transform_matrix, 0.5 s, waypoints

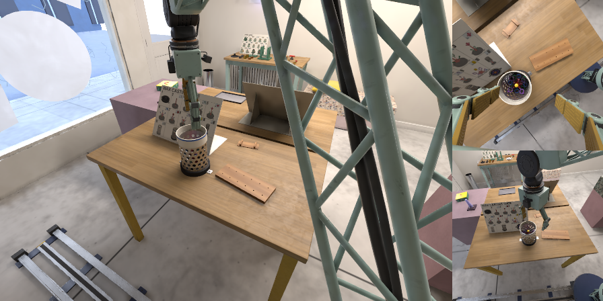R 766 354 298, 0 0 -100, -95 -31 0, 150. Base. Camera 67 212 651, 80 1 -59, 2 -100 0
matrix: 0.306 -0.952 -0.001 0.766 -0.952 -0.306 -0.001 0.354 0.001 0.001 -1.000 0.298; gripper: 0.150
base: 0.000 0.000 0.000

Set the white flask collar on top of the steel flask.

done
